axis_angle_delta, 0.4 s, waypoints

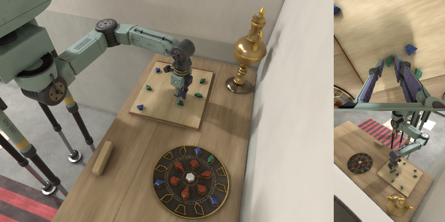R 609 333 54, -1 0 -100, 18 98 0, 28. Base. Camera 862 -341 794, -28 59 -76, 90 43 0

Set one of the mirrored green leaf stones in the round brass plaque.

position: 0.0 0.0 -1.9; rotation: -0.16 -0.08 -0.98 0.5
